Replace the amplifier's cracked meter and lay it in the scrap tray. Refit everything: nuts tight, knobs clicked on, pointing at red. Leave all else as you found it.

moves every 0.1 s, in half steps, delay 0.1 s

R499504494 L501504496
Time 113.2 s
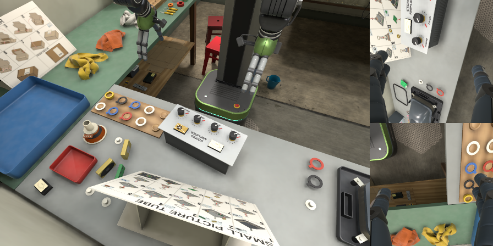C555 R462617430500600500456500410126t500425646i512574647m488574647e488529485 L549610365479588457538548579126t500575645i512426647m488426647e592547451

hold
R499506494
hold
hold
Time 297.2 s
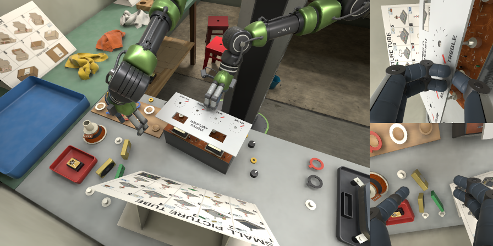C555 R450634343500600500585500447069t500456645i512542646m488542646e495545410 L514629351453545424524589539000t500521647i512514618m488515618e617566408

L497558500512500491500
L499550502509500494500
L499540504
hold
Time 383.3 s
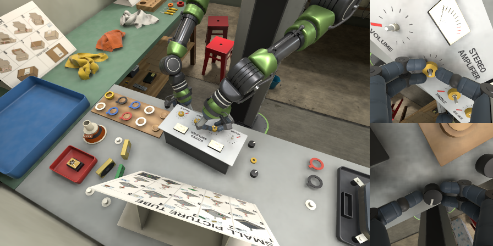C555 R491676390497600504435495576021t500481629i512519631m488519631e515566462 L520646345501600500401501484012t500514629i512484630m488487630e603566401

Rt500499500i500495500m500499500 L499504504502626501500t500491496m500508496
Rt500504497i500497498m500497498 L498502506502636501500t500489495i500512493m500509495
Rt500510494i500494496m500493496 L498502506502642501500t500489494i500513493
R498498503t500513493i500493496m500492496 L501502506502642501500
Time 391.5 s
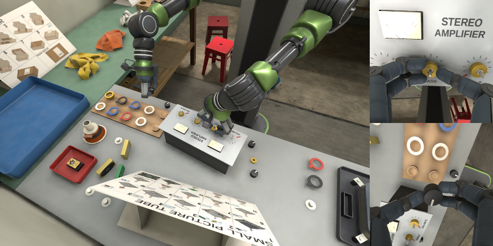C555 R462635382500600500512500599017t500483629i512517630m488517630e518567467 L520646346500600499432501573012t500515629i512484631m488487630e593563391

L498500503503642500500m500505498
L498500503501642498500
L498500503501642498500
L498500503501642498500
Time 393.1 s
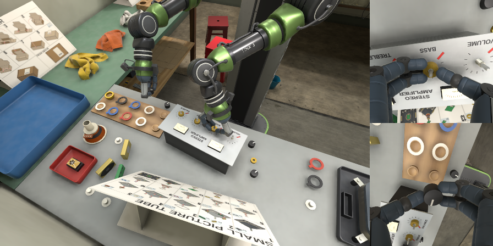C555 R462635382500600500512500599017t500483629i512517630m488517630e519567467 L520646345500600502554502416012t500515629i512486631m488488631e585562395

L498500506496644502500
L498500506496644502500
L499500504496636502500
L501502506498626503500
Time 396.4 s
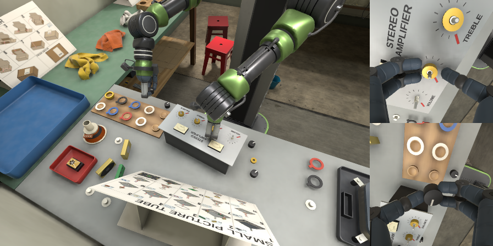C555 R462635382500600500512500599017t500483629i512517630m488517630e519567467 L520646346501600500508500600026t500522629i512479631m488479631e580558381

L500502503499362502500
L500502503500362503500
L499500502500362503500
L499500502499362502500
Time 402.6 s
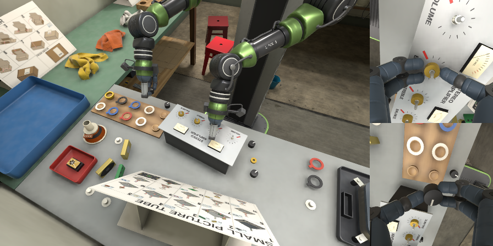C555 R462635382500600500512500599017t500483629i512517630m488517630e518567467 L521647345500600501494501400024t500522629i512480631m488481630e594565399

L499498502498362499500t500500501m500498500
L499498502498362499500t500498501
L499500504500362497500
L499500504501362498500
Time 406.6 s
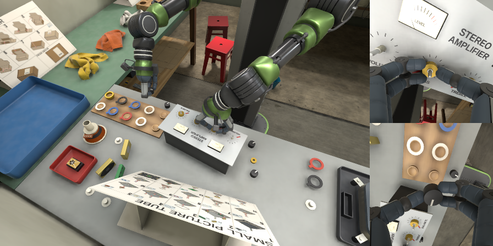C555 R462635382500600500512500599017t500483629i512517630m488517630e518567467 L520647346500600499408501540012t500515629i512484631m488487630e598565396

L500500503502642501500t500492495i500507497m500505497
L499500502503642500500t500491495i500508496
L499500502501642498500m500506496
L499500502501642498500t500492496
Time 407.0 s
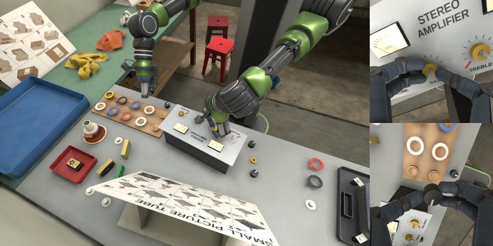C555 R462635382500600500512500599017t500483629i512517630m488517630e518567467 L521647346499600499467501595012t500514629i512484631m488486630e587561386

L498500503501642498500m500506497
L498500503501644498500
L498498503500644497500
L498498503500644497500
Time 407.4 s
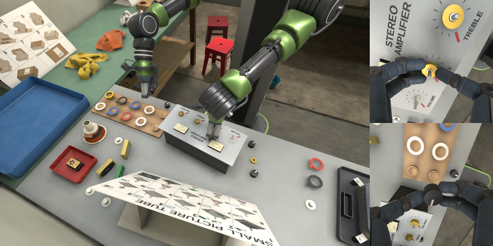C555 R462635382500600500512500599017t500483629i512517630m488517630e518567467 L521647346499600500548501588012t500514629i512484631m488486630e576556380

L498498503500642497500
L496498505500642497500
L496498505500644497500
L496498505497644498500
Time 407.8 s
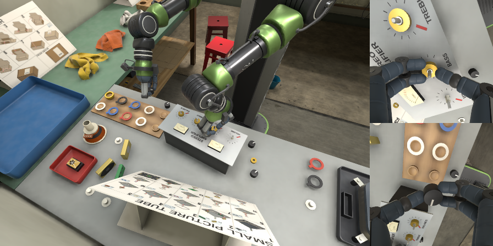C555 R462635382500600500512500599017t500483629i512517630m488517630e519567467 L521647345499600501597501524012t500514629i512484631m488486630e571555383

L496500505497644498500
L496500505496644499500
L495500506498644499500
L497498508497644500500
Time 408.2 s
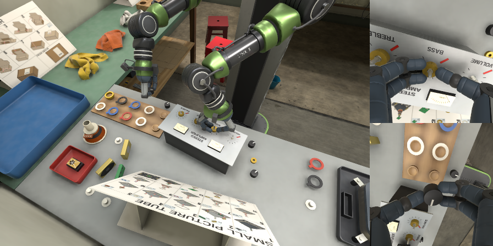C555 R462635382500600500512500599017t500483629i512517630m488517630e519567467 L521647345499600501583501445012t500514629i512485631m488487630e578559391

L497498508497644500500
L498500506497644500500
L498500506497644500500
L498500506496642502500
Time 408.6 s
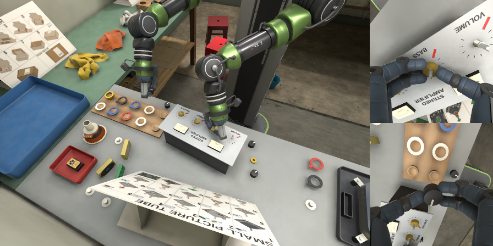C555 R462635382500600500512500599017t500483629i512517630m488517630e519567467 L520647345501600502515502401012t500515629i512485631m488487630e591564398

L498500506496634502500
L500500507498626503500
L499500504498598503500
L499498504496560505500
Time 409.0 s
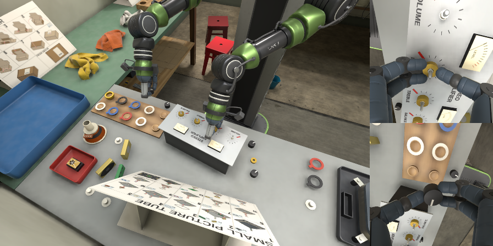C555 R462635382500600500512500599017t500483629i512517630m488517630e518567467 L520647345502600501445502417012t500515629i512485631m488487630e601566401

hold
hold
hold
hold
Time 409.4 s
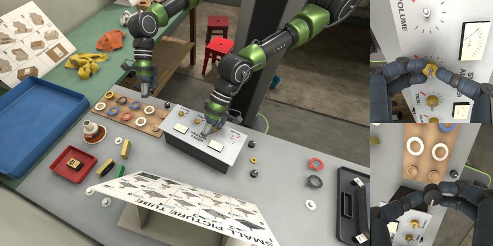C555 R462635382500600500512500599017t500483629i512517630m488517630e518567467 L520647345500600500436500423012t500515629i512485631m488487630e603566402

L499500504499498502500t500496498i500504498m500503498
L499500504500490500500t500501500i500501500m500501500
L501500506500458500500t500502500i500498500m500498500
L500500503500424500500t500502500i500497500m500497500
L500500503499394502500t500503500i500495500m500495500
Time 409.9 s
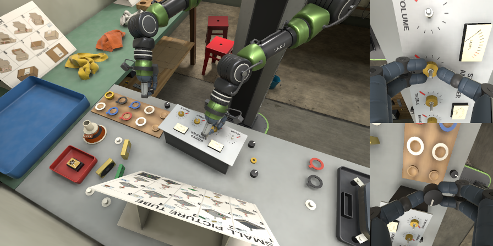C555 R462635382500600500512500599017t500483629i512517630m488517630e518567467 L520647345500600501446501416015t500517630i512484631m488486631e601566402

L499500502497376500500t500504499i500495500m500493500
L499500502498366499500t500504499
L499500502498362499500t500504500
L499500502498362499500t500501500
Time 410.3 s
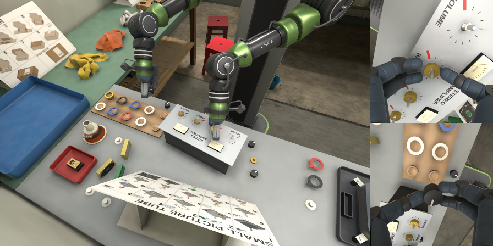C555 R462635382500600500512500599017t500483629i512517630m488517630e518567467 L521647345499600501514501401025t500522629i512479631m488480631e591564398

L499500502498362499500
L498498503500364497500
L499498504501362498500
L499498504501362498500
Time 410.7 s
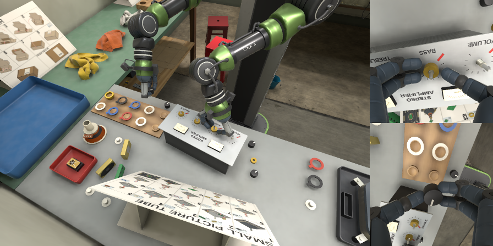C555 R462635382500600500512500599017t500483629i512517630m488517630e518567467 L521647345499600499581500441027t500522629i512479631m488479631e578559391

L500500503501362498500
L500500503503362500500
L499500504502362501500
L499498504502362501500
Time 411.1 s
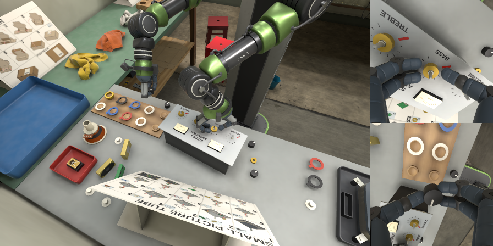C555 R462635382500600500512500599017t500483629i512517630m488517630e519567467 L521647345500600499598500518027t500522629i512479631m488479631e571554383

L499498504502362501500
L498498503502362501500
L498500503502362501500
L498500503502362501500
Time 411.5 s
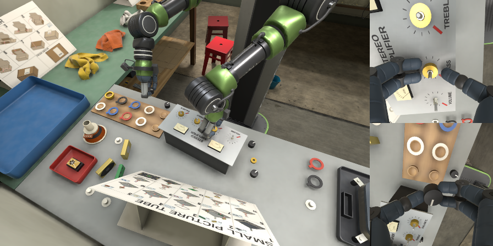C555 R462635382500600500512500599017t500483629i512517630m488517630e519567467 L520647346500600499555501584027t500522629i512479631m488479631e575555380

L499500504502362501500
L500500503502362501500
L500502503499362502500
L499502502499362502500
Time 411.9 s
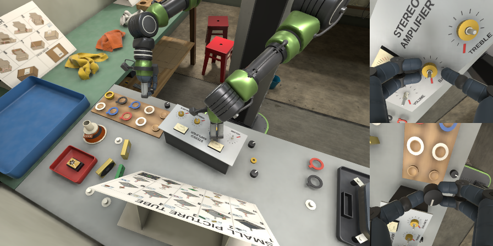C555 R462635382500600500512500599017t500483629i512517630m488517630e519567467 L520647346501600500478500598027t500522629i512479631m488479631e586560385

Ri500488492m500490495 L498500503499362502500
L498500503499362502500
L499500502498362503500
L499502502496366502500
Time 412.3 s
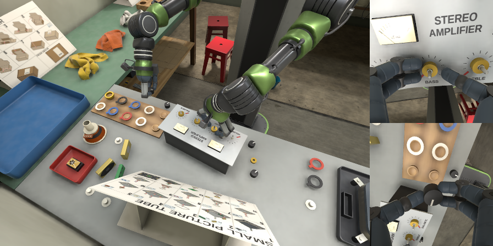C555 R462635382500600500512500599017t500483629i512517630m488517630e518567467 L520647346501600501414501551027t500522629i512479631m488479631e597565394

L499500502496372502500
L497500500496392502500
L497500500496430502500
L496500502
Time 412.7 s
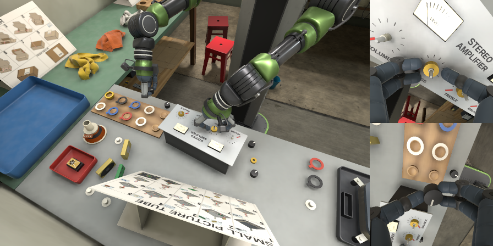C555 R462635382500600500512500599017t500483629i512517630m488517630e518567467 L520647346501600501401501483027t500522629i512479631m488479631e603566401

hold
hold
hold
Lt500498500i500503500m500503500
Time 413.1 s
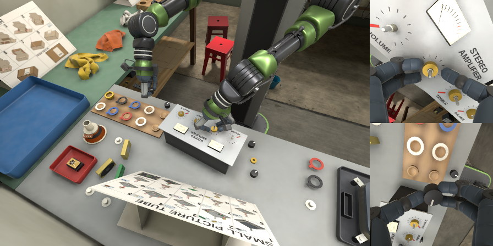C555 R462635382500600500512500599017t500483629i512517630m488517630e518567467 L520647345500600500403500475026t500522629i512479631m488479631e603566401

L500500503500504500500t500495500i500505500m500505500
L499500502500506500500i500505500m500505500
L499500502500506500500t500496500i500505500m500505500
L498500503500506500500t500496500i500505500m500505500
L499500504500510500500t500496501i500505500m500505500
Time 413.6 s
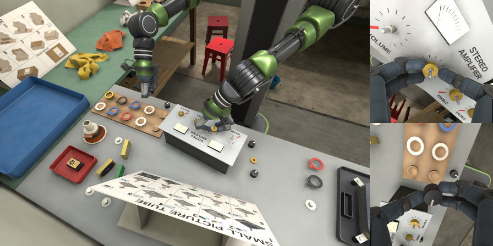C555 R462635382500600500512500599017t500483629i512517630m488517630e518567467 L520647345500600500403500478016t500517629i512484631m488485631e603566401

L499502504500528500500t500498501i500500499m500505500
L499502504500552500500t500499499i500503498m500501499
L499502504500586500500t500495496i500505497m500503497
L499502504500614500500t500493495i500506497m500504497
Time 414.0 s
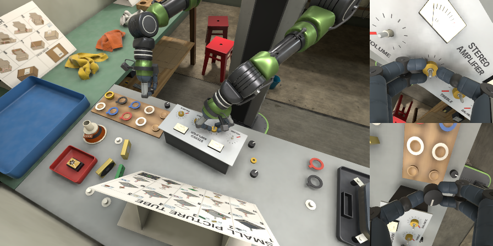C555 R462635382500600500512500599017t500483629i512517630m488517630e518567467 L520647346500600500400500497013t500516630i512485631m488487631e601566399

L499500504500632500500t500494496m500503498
L499500504500640500500t500494497i500507497m500504498
L498500503502642501500t500494497m500505498
L498500503503642500500t500493496i500508496m500506497
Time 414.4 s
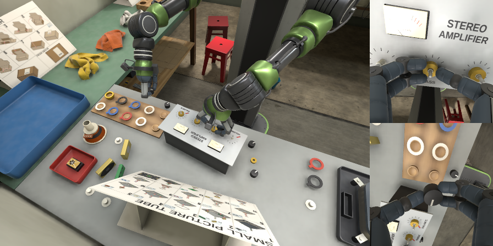C555 R462635382500600500512500599017t500483629i512517630m488517630e518567467 L520647346500600499425501566011t500514628i512485631m488487630e593563390

L498500503503642500500i500509496
L498500503501642498500
L498500503501644498500t500494498
L498500503500644497500
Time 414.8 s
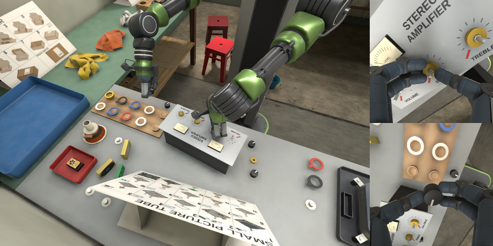C555 R462635382500600500512500599017t500483629i512517630m488517630e518567467 L521647346499600500498500600009t500512626i512485631m488487631e581558382

L498500503500644497500
L498502503498642499500
L498502503498642499500
L498502503498642499500
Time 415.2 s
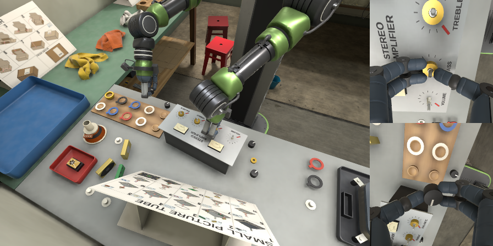C555 R462635382500600500512500599017t500483629i512517630m488517630e518567467 L521647345499600500572500569009t500512626i512485631m488487631e572554380

L498502503498644499500
L496502505498644499500
L499502504498644499500
L499502504496644499500
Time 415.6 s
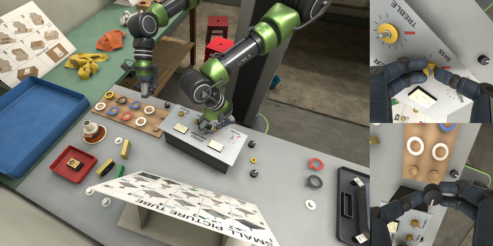C555 R462635382500600500512500599017t500483629i512517630m488517630e518567467 L521646345499600501600501494009t500512627i512486631m488487631e573556387

L499504504497644500500t500494497i500506496
L498506506497646500500
L500506507497646500500
L502504507497646500500i500510496m500502498
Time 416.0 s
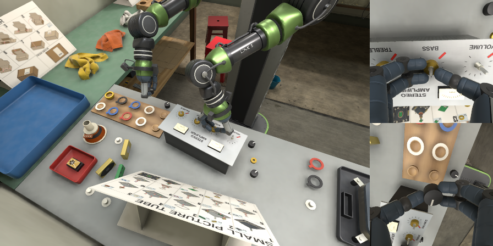C555 R462635382500600500512500599017t500483629i512517630m488517630e518567467 L520646345500600502563501422008t500512626i512484631m488491630e584562395

L502504507497646500500
L504504508497644500500i500511495m500498500
L504504508498636503500
L504506505498626503500
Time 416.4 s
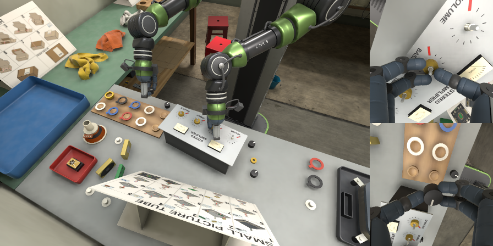C555 R462635382500600500512500599017t500483629i512517630m488517630e518567467 L520646345501600502485502401006t500512626i512484632m488494628e597565400

L502506504498598503500
L499506504498560503500
Li500507496m500501499
hold
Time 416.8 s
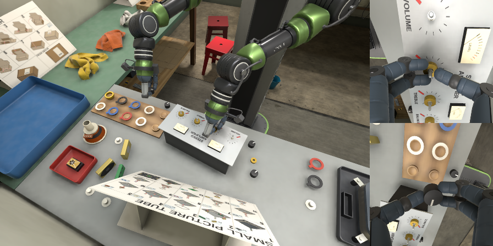C555 R462635382500600500512500599017t500483629i512517630m488517630e518567467 L521646345501600500437501422005t500512627i512488630m488493627e602566402

L497506508499502502500
hold
Lt500496499i500505498m500500501
L497504508499502502500t500499499i500502499m500500501
Lt500501500i500499500m500499500
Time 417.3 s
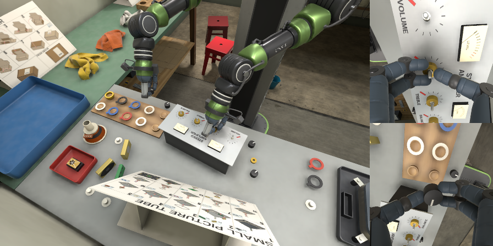C555 R462635382500600500512500599017t500483629i512517630m488517630e518567467 L521646345501600500436500423004t500512627i512488630m488494627e603566402

Lt500502500i500498500m500497500
L495500506500498500500t500504500i500496500m500495500
L496482505t500505500i500495500m500494500
R502500501500498500500 L500458503500494500500t500515502i500487500m500483502
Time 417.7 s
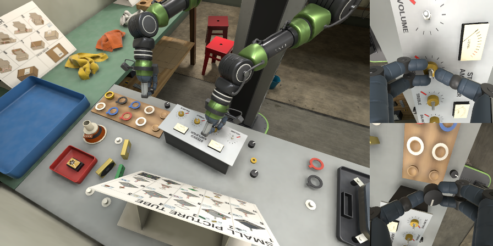C555 R462635382500600500512500599017t500483629i512517630m488517630e518567467 L520646345500600500436501424010t500515626i512485630m488491627e603566402

R516502492500492500500 L516438495499476502500t500512502m500484503
R537502480500484500500 L535434486499452502500t500508502m500488503
R565504463502474501500 L558454476500420500500t500503502m500494502
R584504450502466501500 L575478469500396500500
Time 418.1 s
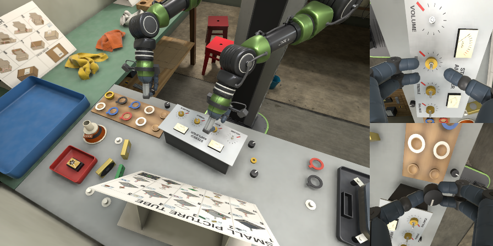C555 R465635380500600500507500600017t500483629i512517630m488517630e518567467 L524636344500600500449500414036t500527628i512474630m488475630e606566404

R600506440503458500500 L587496463498382499500
R606506434503456500500 L590504460498376499500
R610506432503454500500 L590504460500374497500
R609506434503454500500 L590504460498374499500
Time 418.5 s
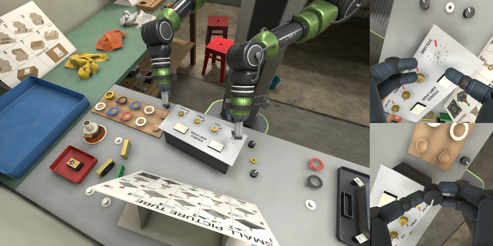C555 R482636369499600503483497599017t500483629i512517630m488517630e516567463 L538635337499600501514501401038t500528630i512473630m488473630e607566404

R606504434503456500500 L591504461495374504500
R600504440503458500500 L590504462490374510500
R583504452501466498500 L576504472487374518500
R561502465501474498500 L556504482483374522500
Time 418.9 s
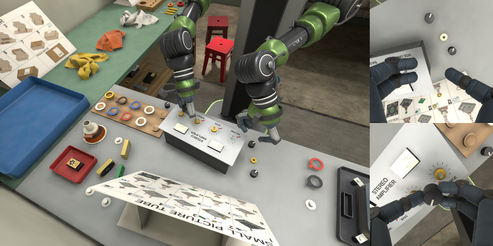C555 R500636358497600504459495591017t500483629i512517630m488517630e515566455 L553636330495600496577501436038t500528630i512473630m488473630e606566402

R535502483 L530504493487374525500
L513502500493376527500
L503500502499378529500
L500500503506378529500
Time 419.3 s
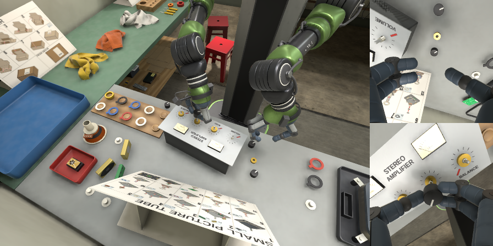C555 R506637354497600505451494587017t500483629i512517630m488517630e515566453 L559636328487598483599513504038t500528630i512473630m488473630e606566401

L500500503510378530500
L500500503513380530500
L500500503516380529500
L500500503517380528500
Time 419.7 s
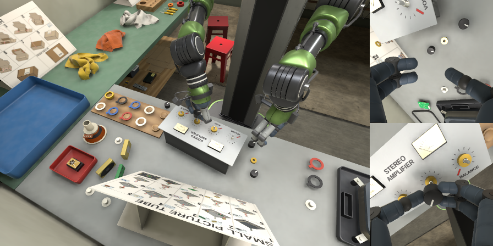C555 R506637354497600505451495587017t500483629i512517630m488517630e515566453 L559636328484596478569527568038t500528630i512473630m488473630e606566400

L500500503520380527500
L500502503522380524500
L499502502526380522500
L499500502530378517500
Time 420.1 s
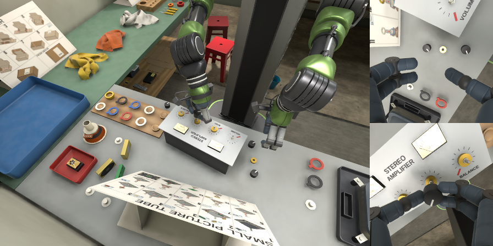C555 R506637354497600505451495587017t500483629i512517630m488517630e515566453 L559636328486596478504523597038t500528630i512473630m488473630e607566400

L499500502533378509500
L499500502533376502500
L498500503534376495500
L498500503532376491500
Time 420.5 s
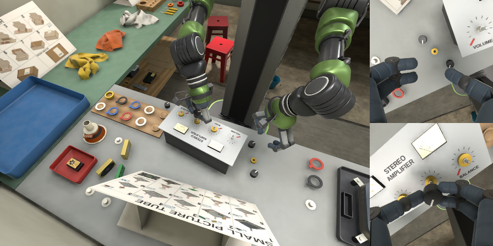C555 R506637354497600505451495587017t500483629i512517630m488517630e515566453 L559636327493599489437505577038t500528630i512473630m488473630e608566401

L498500503524376495500
L499502504511376498500
L499502504503374500500
L499504504500376500500
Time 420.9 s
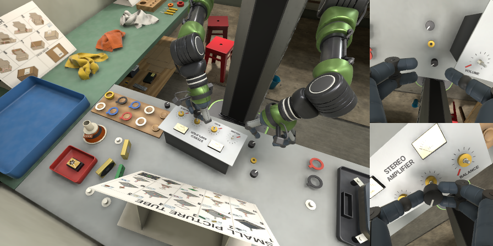C555 R506637354497600505451495587017t500483629i512517630m488517630e515566453 L559636328500600500401500515038t500528630i512473630m488473630e611567406

L499526504497382500500
L498556503497396500500
R499502502 L498594503497430500500
L498620503497464500500
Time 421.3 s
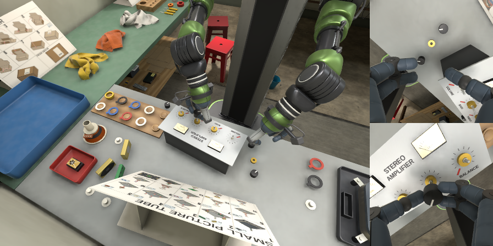C555 R506637354497600505451495587017t500483629i512517630m488517630e515566453 L559641328500600501413501451038t500528630i512473630m488473630e614566412

L500632503
L502626504
L502602504
L501576506
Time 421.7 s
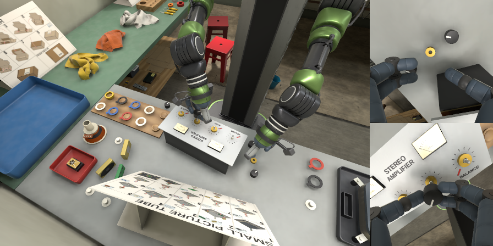C555 R506637354497600505451495587017t500483629i512517630m488517630e515566453 L559663328500600501418500443038t500528630i512473630m488473630e610567405

L499544504
hold
hold
hold
